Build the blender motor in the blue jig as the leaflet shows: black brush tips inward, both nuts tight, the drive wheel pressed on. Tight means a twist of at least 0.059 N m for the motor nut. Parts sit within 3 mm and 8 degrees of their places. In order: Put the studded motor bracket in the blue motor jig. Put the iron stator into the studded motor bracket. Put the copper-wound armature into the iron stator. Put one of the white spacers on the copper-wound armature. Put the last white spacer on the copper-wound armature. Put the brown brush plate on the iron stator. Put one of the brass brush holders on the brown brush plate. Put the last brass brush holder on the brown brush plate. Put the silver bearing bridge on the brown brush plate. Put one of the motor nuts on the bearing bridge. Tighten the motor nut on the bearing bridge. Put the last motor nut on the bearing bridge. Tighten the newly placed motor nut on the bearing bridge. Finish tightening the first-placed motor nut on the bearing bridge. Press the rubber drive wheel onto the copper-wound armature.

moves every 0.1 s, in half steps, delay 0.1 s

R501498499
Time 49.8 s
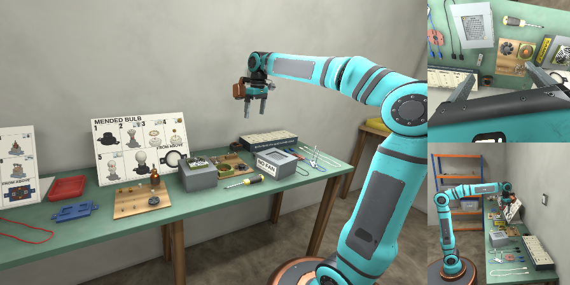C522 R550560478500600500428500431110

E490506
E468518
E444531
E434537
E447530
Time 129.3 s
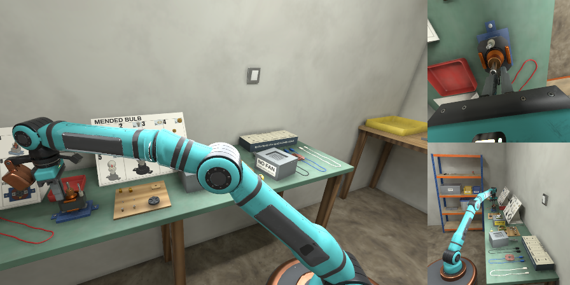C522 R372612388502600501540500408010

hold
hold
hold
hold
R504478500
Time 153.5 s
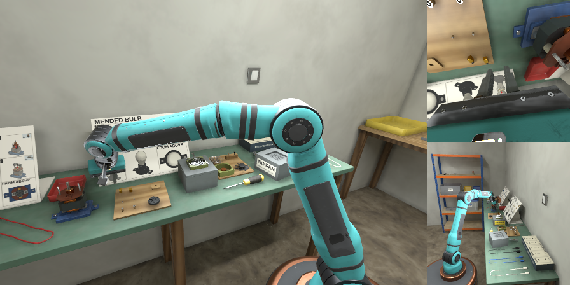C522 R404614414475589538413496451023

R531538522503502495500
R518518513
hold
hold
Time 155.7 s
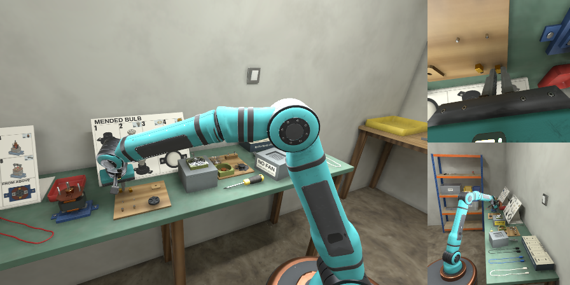C522 R407626420478589539413500451011

R503498499
hold
hold
hold
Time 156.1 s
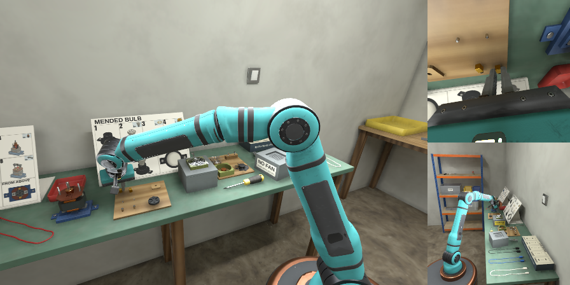C522 R407626420478589540413500451011

hold
R501480498
R498460495
R486430480497502505500
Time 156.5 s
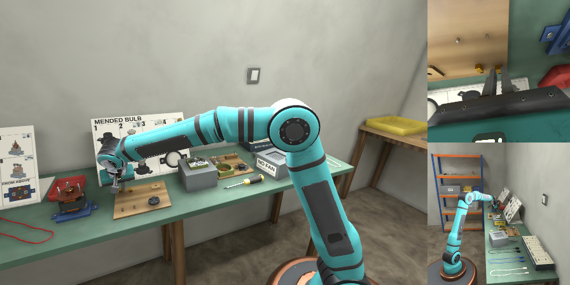C522 R407624419478589539413500451011

R470406460494502510500
R450386435492504514500
R433372415489506515500
R421368399490510513500
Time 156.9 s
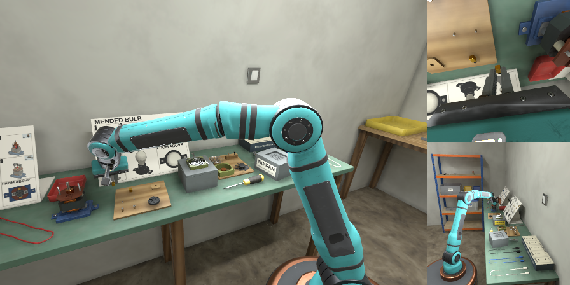C522 R402612414474589538412495452011

R416370391493514510500
R415380387500514500500
R419400390506514492500
R432442405510510485500
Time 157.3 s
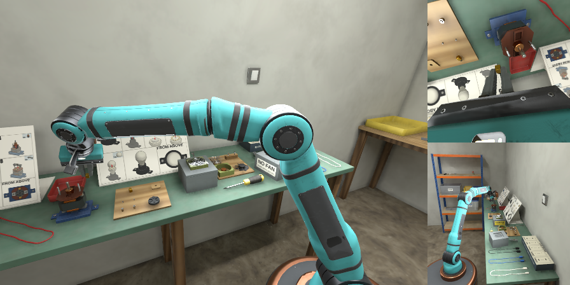C522 R390593398473589537410490458011

R447490427509508484500
R469538456507504488500
R484566476
R496574490
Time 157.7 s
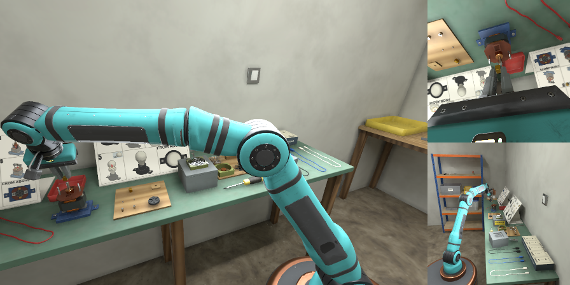C522 R382592387481589541408499461011

R502568496
R503548499
hold
hold
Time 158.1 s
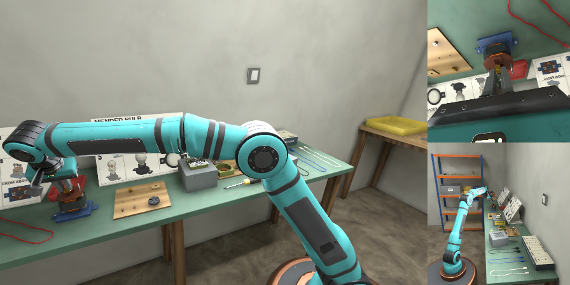C522 R381602386482589542408500461011

hold
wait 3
R503498499
R503500499496500498500
R503502499
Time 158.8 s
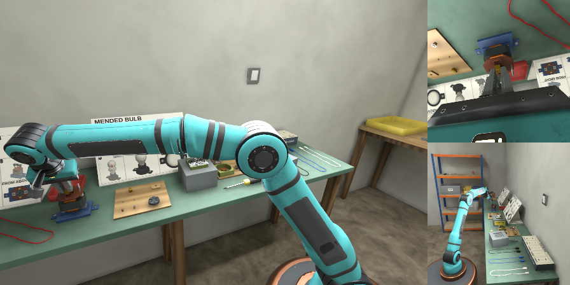C522 R381603386482589542408500461011

R502506501
R502508501
R502510501
R503510499
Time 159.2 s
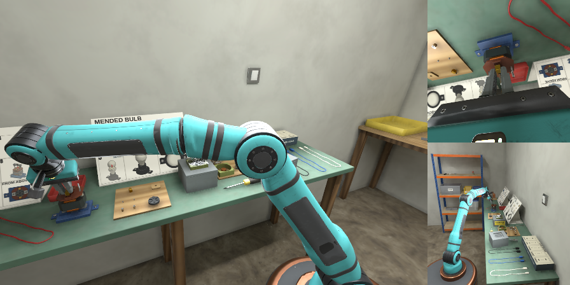C522 R381604386483590541408500461011

R504510500
hold
R503502499
hold
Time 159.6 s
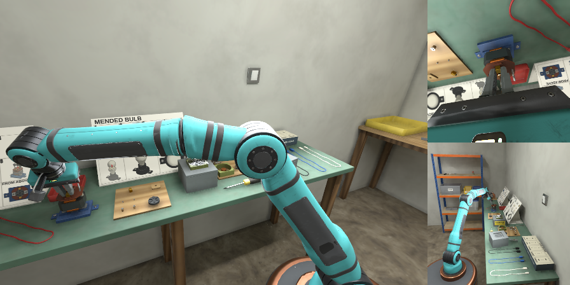C522 R381606386483590541408500461011

R502498501
hold
hold
hold
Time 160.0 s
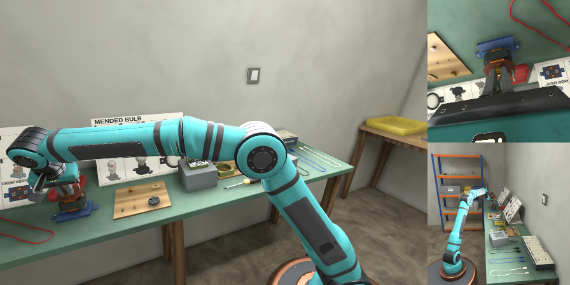C522 R381606386483590541408500461011

R503498499500500500515
R503496499500500500508
hold
hold
hold
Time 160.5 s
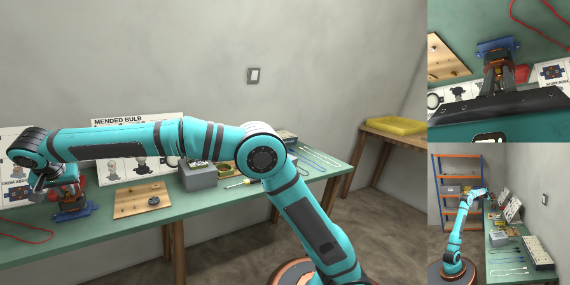C522 R381606386483590541408500461019

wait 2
R502480501
R502460501
R502428501
R507406503497500501500
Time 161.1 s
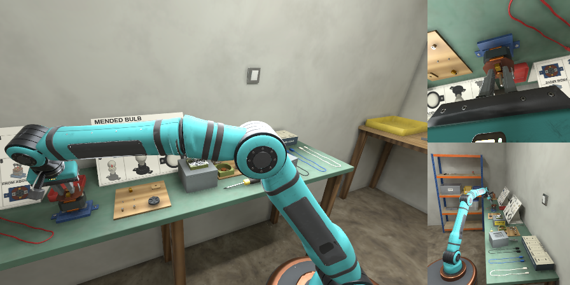C522 R381602386483590541408500461019

R519404517492494503500
R537420535485488509509
R561466561475480513500
R584514581469474517500
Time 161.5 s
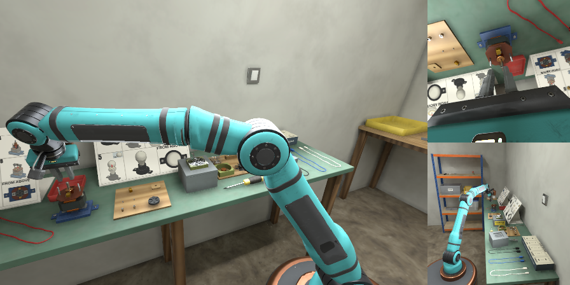C522 R384591389480591536409497459028

R599558594467468509500
R608584601470466498500
R610602599472470484500
R610610596475476473500
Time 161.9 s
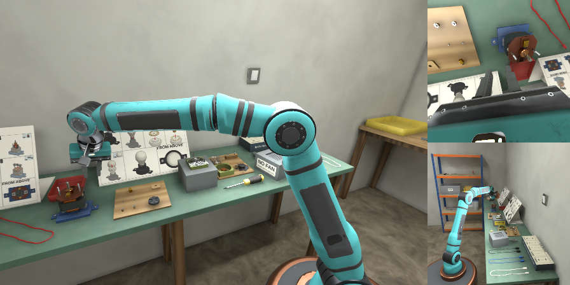C522 R397599402473595518417486446028

R602612588477486463500
R594604579478492458500
R577584561484496461500
R558564546488498469500
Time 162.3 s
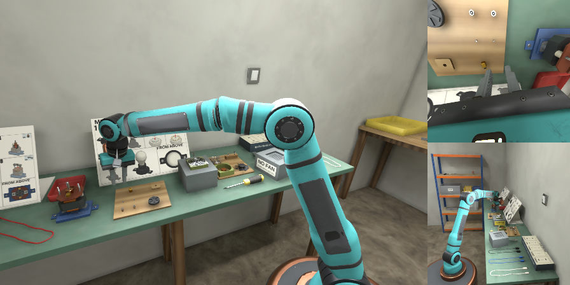C522 R412615416488599504420493441028

R537536527493500480500
R522516514
hold
hold
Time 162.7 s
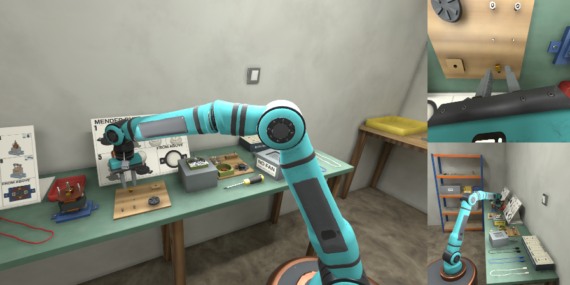C522 R418622420499600500420499441028

hold
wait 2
R500506500
R500514500
R500524500
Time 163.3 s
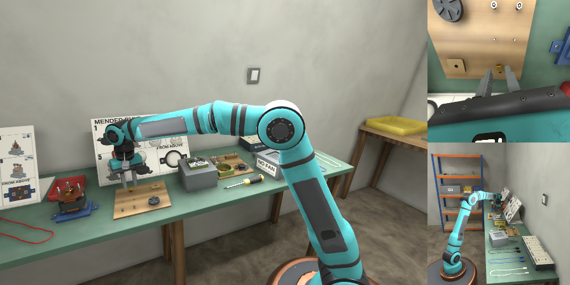C522 R418622420500600500419500441028

R501526498501498498500
R503518500
R503510500
hold
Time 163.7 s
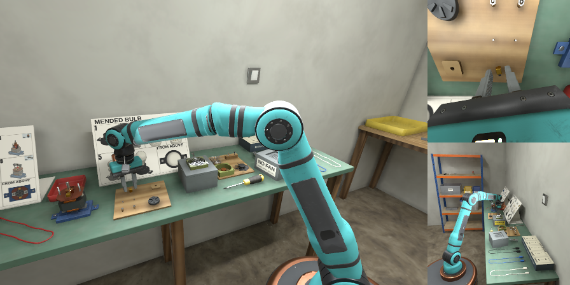C522 R417626420501600500420500440028

R503498500500500500472
hold
hold
hold
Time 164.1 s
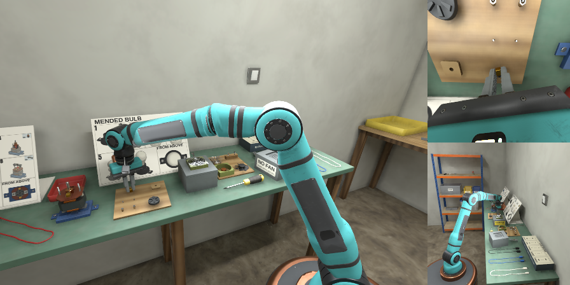C522 R417627420501600500420501440011

hold
hold
hold
R503478500
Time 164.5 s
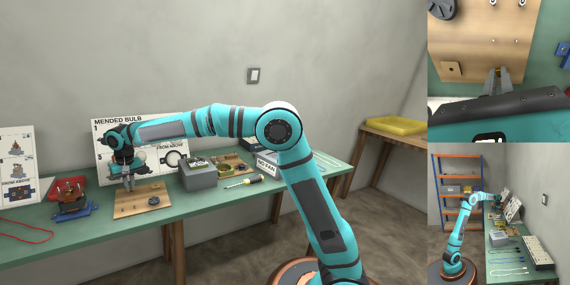C522 R417627420501600500420501440011

R498460499500494503500
R486438492503468510500
R469426484505438514500
R452420474511406519500
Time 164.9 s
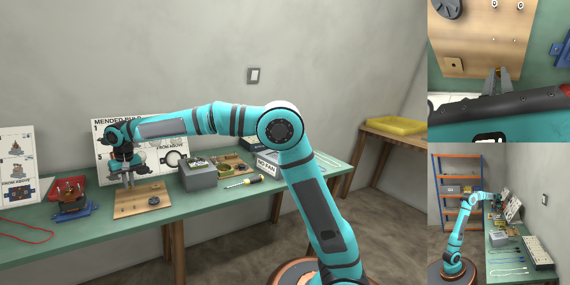C522 R416622420499600501424500435011

R440420468515386522500
R435422466518372522500
R435426467521366520500
R440432468525362514500
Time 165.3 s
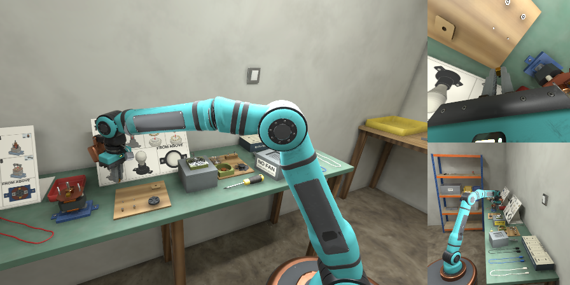C522 R407609415486599504479501402011

R442438469526360509500
R447444470528358503500
R450448472528358500500
R451450471528358497500
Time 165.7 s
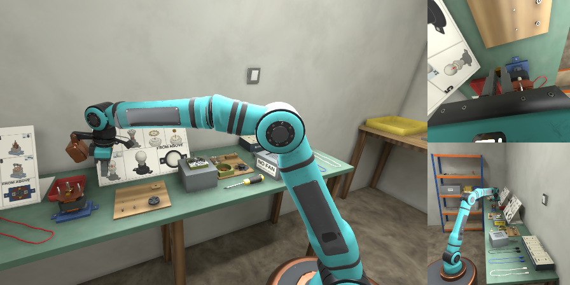C522 R399602411480598505541513410011

R450450470527360492500
R447450466526360488500
R441450463523362484500
R437450459517372477500
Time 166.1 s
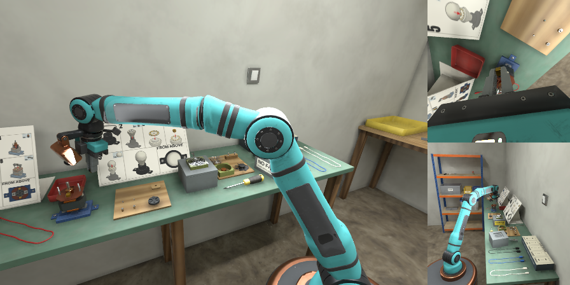C522 R390594406481598504593519470011

R433452456510384474500
R437470456506402471500
R446500461502420472500
R462536470499442478500
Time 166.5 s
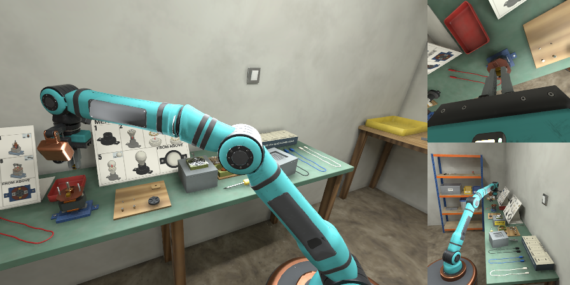C522 R381589400491600502598508520011

R480564481
R493578489
R500576496
R503558499
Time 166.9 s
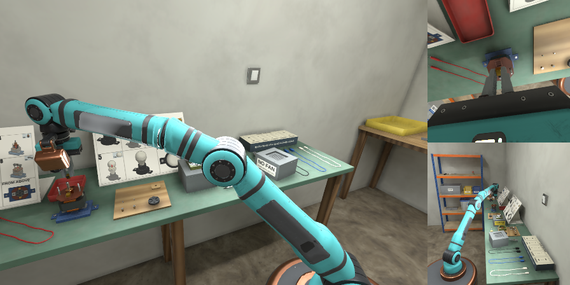C522 R377598397499600500592501538011

hold
hold
R503502499500500500500
hold
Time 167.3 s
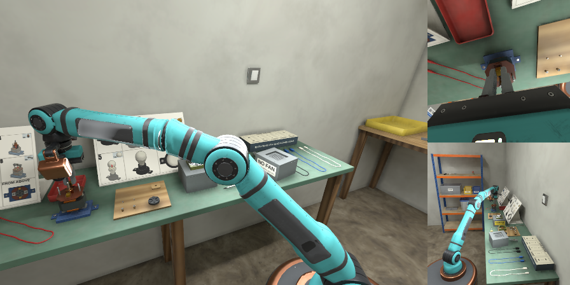C522 R377604397499600500592501539011

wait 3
R504498502
R502502501
R503504499501498498500
R503508499
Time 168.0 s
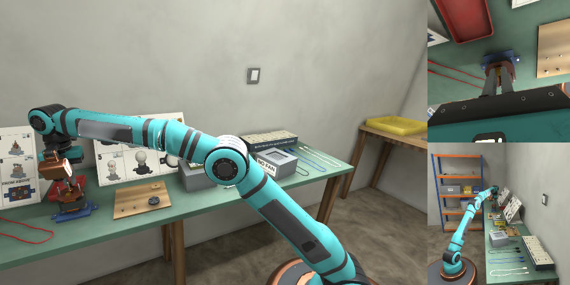C522 R377604397499600500592501539011

R503510499
R504510500
R504510502
R504508500
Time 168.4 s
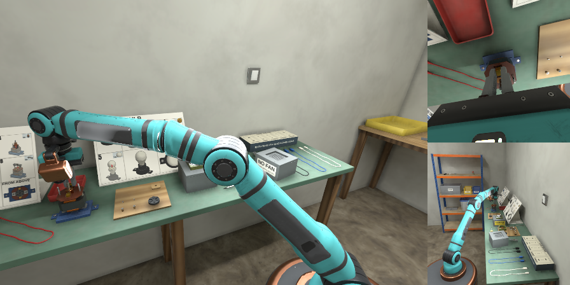C522 R377606397500600500592500539011

R502506501
hold
hold
R503496499
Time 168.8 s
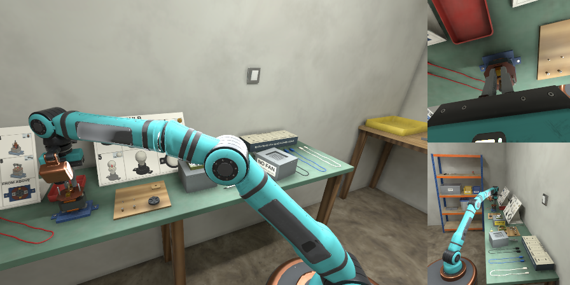C522 R377607397500600500592500539011

hold
hold
hold
hold
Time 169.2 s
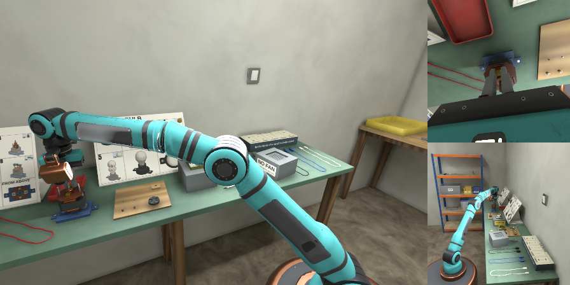C522 R377607397500600501592500539011

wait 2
R504500502
R504502502
R502506501
R502506501
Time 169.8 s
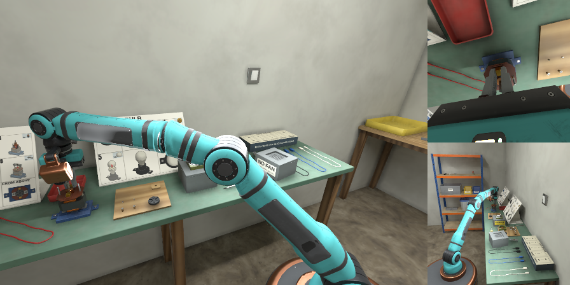C522 R377607397500600500592500539011

R503508499
R503508499
hold
R503506499
R502506501500500500500
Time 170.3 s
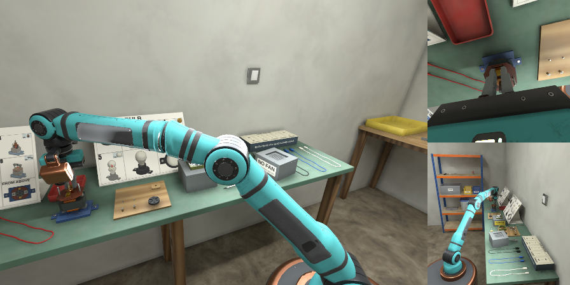C522 R377607397500600500592500539011

R502504501
R503504499
R504504500
R505504498
R503504497
R501504498
hold
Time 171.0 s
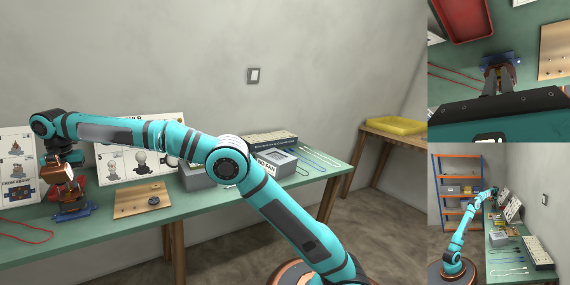C522 R377607397499600501592500539011

hold
hold
R500504500
R499504502
R501504503
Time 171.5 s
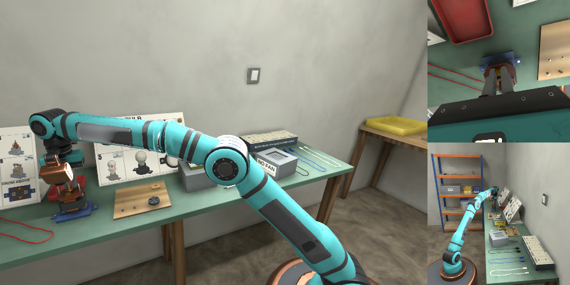C522 R377607397500600501592500539011

R503504503
hold
R506504502
R506504501
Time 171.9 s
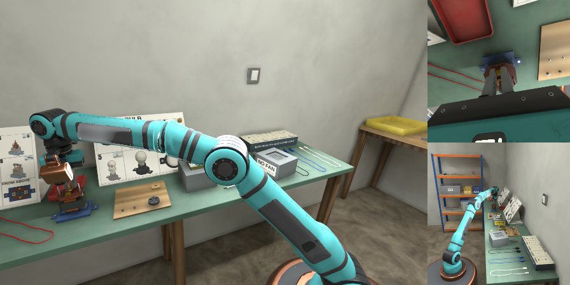C522 R377607397500600500592500539011

R509504499
hold
R507504499
R507504499
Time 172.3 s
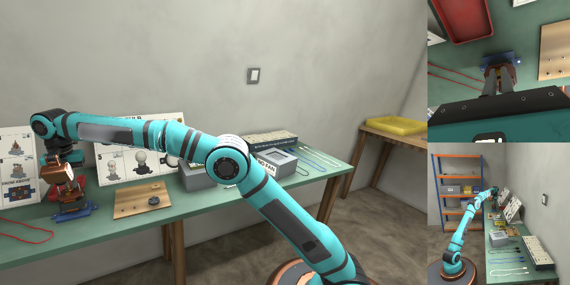C522 R377607397499600500592501539011

R506504496
hold
R506502496
R504502495
R504504495
R502504494
R500504496
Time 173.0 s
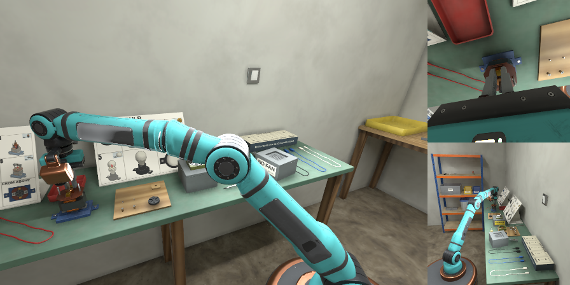C522 R377607397499600501592501539011

R499502497
R498504499
R497504501
hold
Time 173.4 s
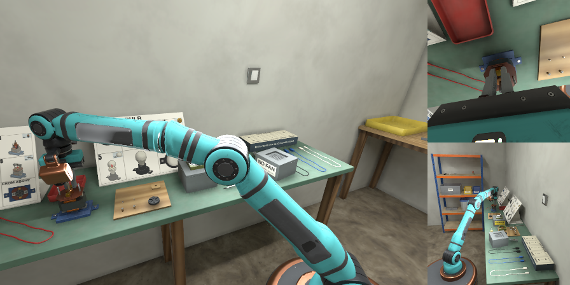C522 R377607397500600501592500539011

R498504504
hold
R499504506
R501504507
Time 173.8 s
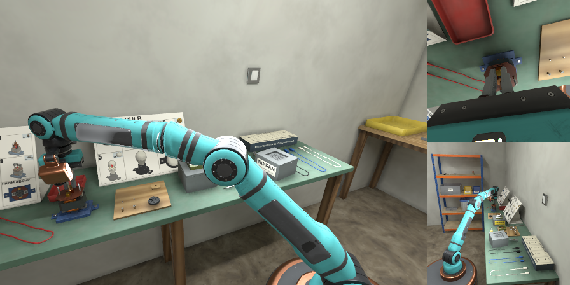C522 R376607397500600500592500539011

R504504506
R507502505
R504502500
R503502499
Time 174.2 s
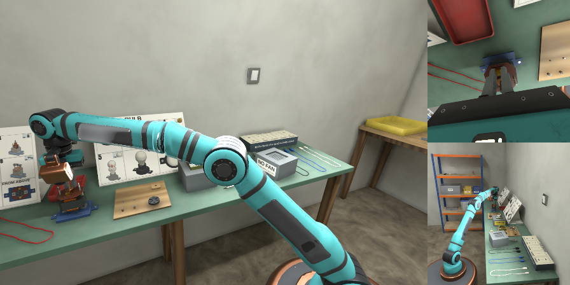C522 R376608397500600500592500539011

hold
R501504498
hold
R503504499
